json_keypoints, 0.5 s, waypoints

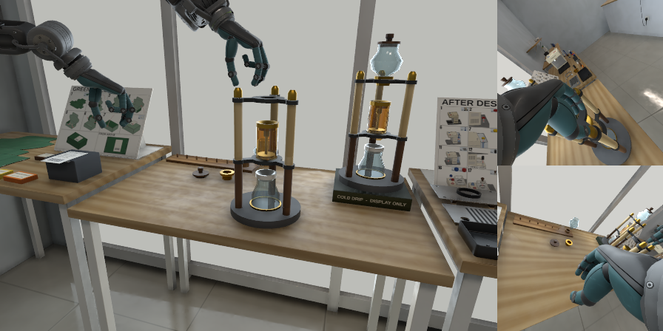R 324 -70 997, 0 0 -100, 42 91 0, 33, tips 15 23 124, 23 71 126, 6 71 126, -10 40 66. L 633 94 1107, 2 2 -100, -97 -26 -3, 33, tips 15 -23 125, 24 -71 125, 6 -71 126, -10 -40 66. Base. Camera 1059 -551 1146, -51 80 -32, 84 54 1
{"right": {"points": [323.3, -70.8, 1116.7, 312.4, -94.6, 996.6, 335.0, -46.2, 996.8], "thumb": [15.3, 22.7, 124.3], "index": [23.5, 71.3, 125.5], "middle": [6.4, 71.1, 125.5], "ring": [-9.9, 40.1, 65.7]}, "left": {"points": [630.0, 91.6, 1227.2, 606.8, 86.8, 1106.6, 658.5, 100.7, 1108.0], "thumb": [15.3, -22.5, 124.8], "index": [23.9, -71.1, 125.1], "middle": [6.1, -70.9, 125.5], "ring": [-9.8, -40.0, 65.6]}, "base": [0.0, 0.0, 0.000]}

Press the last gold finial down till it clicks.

{"right": {"points": [323.4, -70.5, 1116.8, 312.5, -94.3, 996.7, 335.1, -45.8, 996.9], "thumb": [15.1, 22.3, 124.5], "index": [23.4, 71.5, 125.6], "middle": [6.4, 71.4, 125.7], "ring": [-10.0, 40.6, 64.9]}, "left": {"points": [633.9, 94.7, 1223.0, 611.2, 90.1, 1102.4, 661.9, 103.8, 1103.8], "thumb": [15.4, -22.6, 124.8], "index": [23.9, -71.6, 125.1], "middle": [6.1, -70.8, 125.5], "ring": [-9.8, -40.0, 65.7]}, "base": [-0.4, -0.3, 0.001]}
